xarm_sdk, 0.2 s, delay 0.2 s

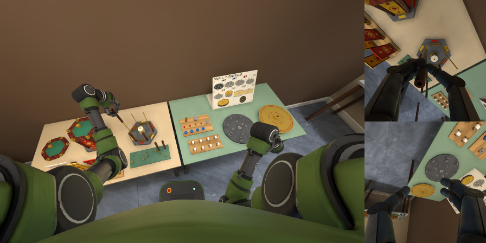R 314 -452 1160, 30 -30 -91, 70 71 0, 61, tips 0 -40 145, 12 38 147, -12 38 147. L 585 400 1135, -4 3 -100, 84 -55 -5, 3, tips 0 9 145, 12 -7 146, -12 -14 147. Base. Head -3 60. Camera 100 -3 1823, 50 -3 -87, -5 -100 0
right.set_servo_cartesian([314.4, -452.2, 1159.9, -180.0, 25.1, 135.4])
right.set_gripper_position(412)
right.move_thumb(0.0, -39.8, 145.3)
right.move_index(11.5, 38.4, 146.6)
right.move_middle(-11.5, 38.4, 146.6)
left.set_servo_cartesian([585.2, 400.3, 1135.1, -176.9, 0.0, 56.8])
left.set_gripper_position(19)
left.move_thumb(0.0, 9.2, 145.2)
left.move_index(11.5, -7.5, 146.2)
left.move_middle(-11.5, -13.9, 146.8)
base.move(0.0, 0.0, 0.0)
head.move(-3.1, 60.1)

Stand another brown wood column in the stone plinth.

right.set_servo_cartesian([314.0, -452.3, 1159.9, -180.0, 25.1, 135.4])
right.set_gripper_position(414)
right.move_thumb(0.0, -40.3, 145.3)
right.move_index(11.5, 38.8, 146.6)
right.move_middle(-11.5, 38.8, 146.6)
left.set_servo_cartesian([585.3, 398.4, 1125.2, -176.9, -0.1, 56.8])
left.set_gripper_position(0)
left.move_thumb(0.0, 3.9, 143.0)
left.move_index(11.5, -6.2, 146.0)
left.move_middle(-11.5, -5.9, 143.7)
base.move(-0.1, 0.1, 0.0)
